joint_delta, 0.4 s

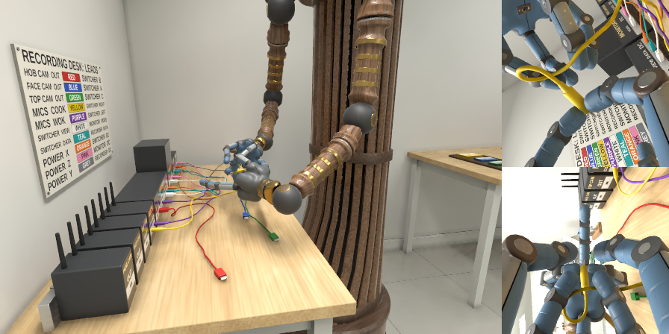R joints -60 -35 13 105 -113 -20 -10, 477 -30 171, 85 50 -15, -45 56 -70, 31, tips 0 -25 179, 26 0 179, 0 25 179, -26 0 179. L joints -18 2 28 68 90 -99 -102, 504 23 165, 1 -100 6, -14 -7 -99, 6, tips 0 12 162, 115 0 177, 0 -13 161, -115 0 177. Torso joints 601. Base. Camera 990 892 436, -52 -81 -25, -84 55 -3

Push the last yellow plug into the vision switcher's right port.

R531515461500516498460501t500501500i501500500m500500500r500500500 L500500500500500500500494t500496496i501500500m500508494r500500500 B500500500
